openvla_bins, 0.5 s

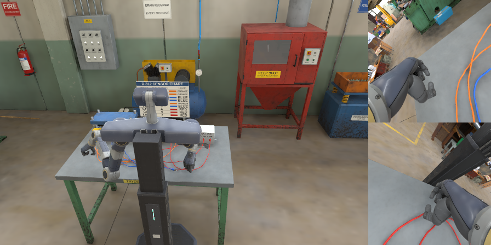R 56 345 1778, 5 86 50, -35 49 -80, 9, tips 17 30 107, 18 64 108, 6 44 74, -10 40 66, -22 39 59. L -718 252 1880, 3 85 53, 100 3 -10, 9, tips 17 -30 106, 18 -64 108, 7 -44 74, -10 -41 65, -21 -39 60. Base. Camera 1232, -3 -86 -51

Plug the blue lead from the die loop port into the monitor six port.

126 127 128 128 128 128 25 128 128 128 128 128 128 128 128 128 128 128 128 128 128 128 126 129 130 128 128 128 24 128 128 128 128 128 128 128 128 128 128 128 128 128 128 128 144 210 128
